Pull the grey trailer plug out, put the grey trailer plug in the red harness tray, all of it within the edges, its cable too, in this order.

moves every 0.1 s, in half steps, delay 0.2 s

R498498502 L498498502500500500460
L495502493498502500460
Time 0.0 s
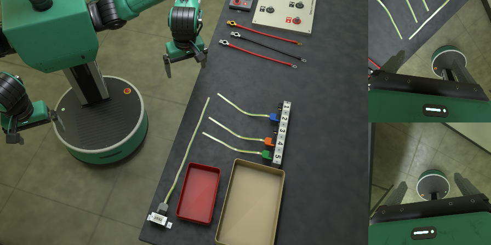C559 R390702360500600501405500468110e310661407 L495707423500600501405500469110e502675513

L493508479496504499460
L490518454494510499472
L484528428490514500500
L480538412486518500500e490502441
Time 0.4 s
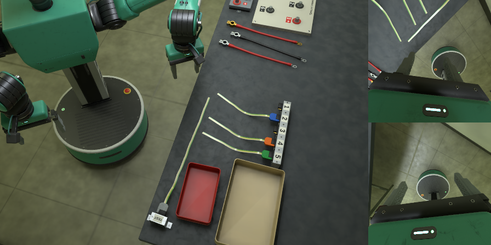C559 R390702360500600501405500468110e310661407 L495708420500600499404499471055e502676512

L479542405484518499500e488504437
L479540405484518499500e487508433
L480540403484520501500e487514431
L480540401484520499500e485518431
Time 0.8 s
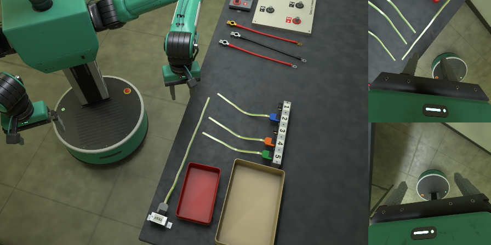C559 R390702360500600501405500468110e310661407 L491717401499599490401497483050e500676500

L480542401484520499500e484524428
L478542403482520499500e481524430
L478540403482520499500e478526427
L480538403484518499500e475532423
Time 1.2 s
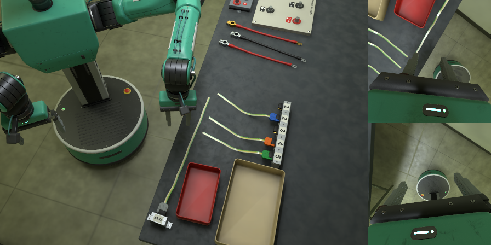C559 R390702360500600501405500468110e310661407 L487728377496597478400496501050e496680482

L480540403484518501500e472538424
L480542403482520501500e472542426
L478544405482520499500
L477548407484520499500
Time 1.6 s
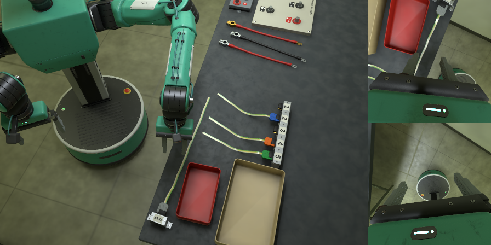C559 R390702360500600501405500468110e310661407 L483737356491594468401496516050e491687467

L477552409484520499500
L477556417484518499500
L480560426484516499500e458560438
L483554444488510500500
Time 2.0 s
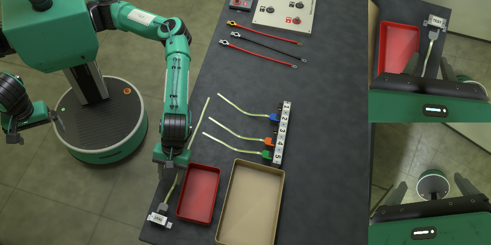C559 R390702360500600501405500468110e310661407 L478749336486590460405498530050e483699452

L488540465494504499500
L492522485
hold
hold
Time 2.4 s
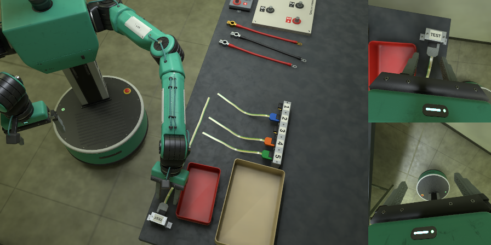C559 R390702360500600501405500468110e310661407 L476758328484588456406500535050e478706446

hold
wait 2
L497494504
hold
L497496504
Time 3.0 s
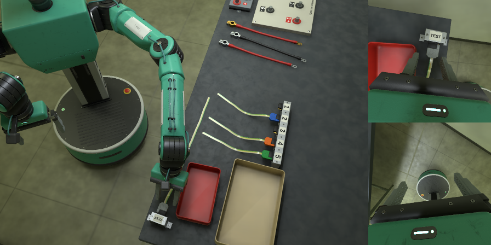C559 R390702360500600501405500468110e310661407 L476758327484588456406500534050e478707445

hold
hold
L494506499500500500492
L489518494
L484534487
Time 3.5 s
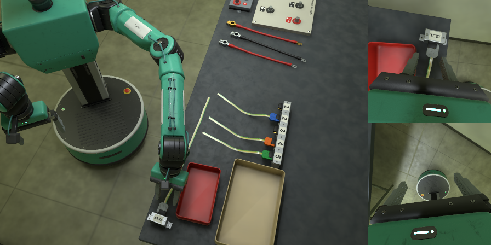C559 R390702360500600501405500468110e310661407 L476758327484588456406500534042e478707445

L480542485
L482538487
L487524492
L492510499
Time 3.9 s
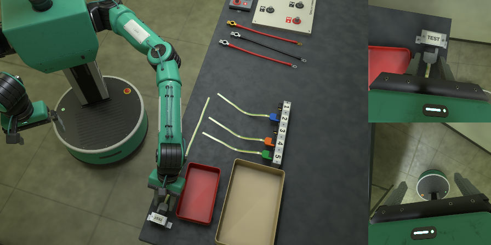C559 R390702360500600501405500468110e310661407 L473766324484588456406500535042e475711442

L496500501
hold
hold
L498498502500500500460
L497498504500500500460
